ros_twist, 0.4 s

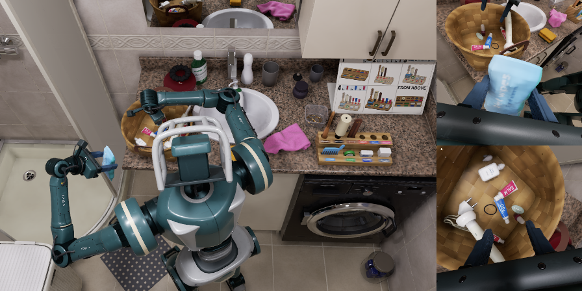R 528 -44 1049, 33 -10 -94, 94 12 31, 56. L 397 200 1086, 14 -77 -63, -98 -18 0, 61. Base. Camera -460 182 2327, 48 -25 -84, -49 -87 -2

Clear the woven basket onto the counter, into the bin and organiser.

right_twist: {linear: {x: 0.013, y: 0.032, z: -0.154}, angular: {x: -0.13, y: 0.05, z: 0.14}}
right_gripper: {position: 0.056}
left_twist: {linear: {x: 0.000, y: 0.000, z: 0.000}, angular: {x: 0.00, y: 0.00, z: 0.00}}
left_gripper: {position: 0.059}
cmd_vel: {linear: {x: 0.000, y: 0.000}, angular: {z: 0.000}}
